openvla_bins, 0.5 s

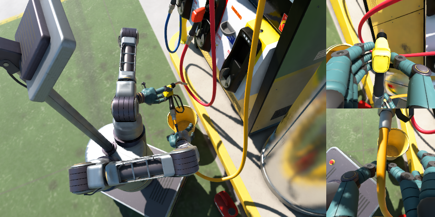R 103 194 1739, -7 -15 99, 97 -26 3, 0, tips 0 -14 231, 37 124 232, 0 7 234, -37 124 232. L 33 -131 1814, 81 -21 54, 44 -40 -81, 48, tips 0 40 231, 37 -30 234, 0 -36 235, -37 -31 235. Camera 2184, -16 -47 -87

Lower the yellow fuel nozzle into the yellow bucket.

105 109 89 102 123 161 0 128 128 128 128 128 128 128 128 128 128 128 128 134 137 160 67 116 159 42 128 128 128 128 128 128 128 128 128 128 128 128
